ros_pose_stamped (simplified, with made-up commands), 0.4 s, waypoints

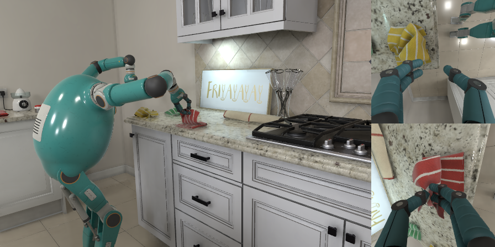R 468 -325 996, 55 1 -84, -83 -4 -55, 0, tips 0 -11 145, 12 0 146, -12 -1 146. L 397 183 1058, 0 -1 -100, -100 8 0, 41, tips 0 30 145, 12 -28 147, -12 -29 146. Base. Camera -504 -1621 1242, 58 79 -19, 80 -60 -3
right_pose: {position: {x: 0.4676, y: -0.3249, z: 0.9965}, orientation: {x: -0.693, y: 0.661, z: -0.204, w: 0.202}}
right_gripper: {position: 0.0000}
right_thumb: {thumb_x: 0.0000, thumb_y: -0.0112, thumb_z: 0.1453}
right_index: {index_x: 0.0115, index_y: -0.0001, index_z: 0.1460}
right_middle: {middle_x: -0.0115, middle_y: -0.0006, middle_z: 0.1456}
left_pose: {position: {x: 0.3968, y: 0.1826, z: 1.0582}, orientation: {x: 0.677, y: -0.736, z: 0.005, w: 0.005}}
left_gripper: {position: 0.0408}
left_thumb: {thumb_x: 0.0000, thumb_y: 0.0295, thumb_z: 0.1454}
left_index: {index_x: 0.0115, index_y: -0.0282, index_z: 0.1465}
left_middle: {middle_x: -0.0115, middle_y: -0.0285, middle_z: 0.1464}
base: {forward: 0.0000, left: 0.0000, turn_left: 0.000}

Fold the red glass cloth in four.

right_pose: {position: {x: 0.4960, y: -0.3240, z: 1.0127}, orientation: {x: -0.696, y: 0.662, z: -0.197, w: 0.196}}
right_thumb: {thumb_x: 0.0000, thumb_y: 0.0154, thumb_z: 0.1300}
right_index: {index_x: 0.0115, index_y: -0.0198, index_z: 0.1345}
right_middle: {middle_x: -0.0115, middle_y: -0.0182, middle_z: 0.1353}
left_pose: {position: {x: 0.3971, y: 0.1827, z: 1.0579}, orientation: {x: 0.676, y: -0.737, z: 0.004, w: 0.006}}
left_gripper: {position: 0.0409}
left_thumb: {thumb_x: 0.0000, thumb_y: 0.0293, thumb_z: 0.1449}
left_index: {index_x: 0.0115, index_y: -0.0283, index_z: 0.1465}
left_middle: {middle_x: -0.0115, middle_y: -0.0286, middle_z: 0.1464}
base: {forward: 0.0002, left: 0.0000, turn_left: 0.000}
